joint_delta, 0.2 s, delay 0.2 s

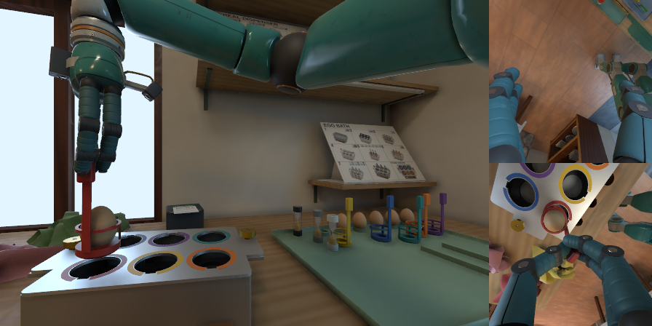R joints 110 56 -66 92 -73 100 64, 486 -117 232, -8 6 -100, -100 0 8, 0, tips 0 -7 144, 12 -1 142, -12 10 147. L joints 124 136 -86 127 -69 105 -71, 246 470 242, 0 0 -100, 0 -100 0, 126, tips 0 75 145, 12 -74 147, -12 -74 147. Torso joints 440. Base. Head -46 0. Camera 167 -65 232, 70 -72 0, -72 -70 0

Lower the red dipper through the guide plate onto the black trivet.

R486490498484503499469500t500519489i500492496m500478489 B500500500
